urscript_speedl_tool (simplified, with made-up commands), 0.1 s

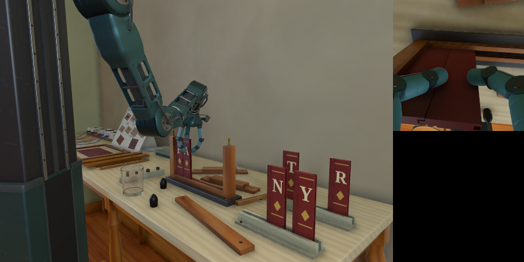R -37 208 1073, -10 99 2, 20 4 -98, 28, tips 0 -23 152, 18 10 152, -20 11 152. Base. Camera 364, 0 13 99, 100 2 0

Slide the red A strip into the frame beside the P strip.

speedl(in_tool([0.000, 0.000, 0.000, 0.00, 0.00, 0.00]), a=5)
rq_move(190)
set_thumb([0.000, 0.000, 0.000])
set_index([-0.012, -0.011, -0.002])
set_middle([0.000, 0.000, 0.000])
set_base([0.000, 0.000, 0.00])
